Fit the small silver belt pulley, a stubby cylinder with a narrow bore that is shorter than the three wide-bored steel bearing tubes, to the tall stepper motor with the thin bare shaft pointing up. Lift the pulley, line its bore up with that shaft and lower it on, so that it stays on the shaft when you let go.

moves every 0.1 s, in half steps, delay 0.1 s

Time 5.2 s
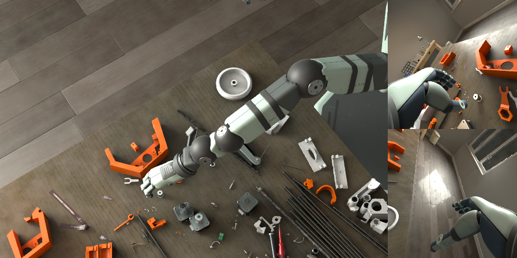C564 R517847520501600500403501523081t513490603i518589604m503590605r489590602e598796551 L468890408486599495595515526044t513489605i518432605m503433605r490432602e560821444

L505534513
L503522506
L504510502
hold
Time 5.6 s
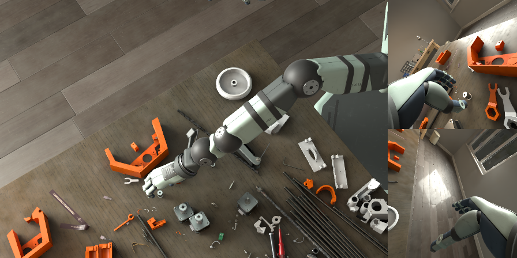C564 R517847520501600500403501522081t513490603i518589604m503590605r489590602e598796551 L468897410486599495595515526044t513489605i518432605m503433605r490432602e558825446

hold
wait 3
L504494504
L506494505e497506508
hold
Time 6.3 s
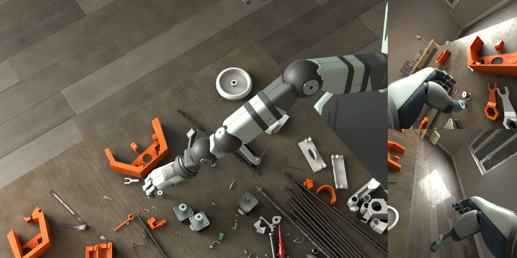C564 R517847520501600500403501523081t513490603i518589604m503590605r489590602e598796551 L468897411486599496595515526044t513489605i518432605m503433605r490432602e558825446

hold
hold
L498514496t500498500i500501500m500501500r500501500
L495530493t500495500i500504500m500504500r500504500
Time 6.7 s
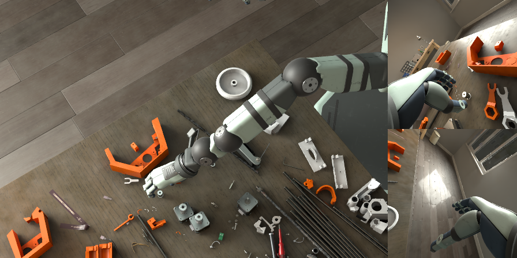C564 R517847520501600500403501523081t513490603i518589604m503590605r489590602e598796551 L468897411485599496595515526044t513489605i518432605m503433605r490432602e558825447

L497536494t500494500i500505500m500505500r500508500
L498530498t500495500i500505500m500505500r500505500
L500522500t500496500i500505500m500505500r500505500
L502512500t500496500i500505500m500505500r500504500
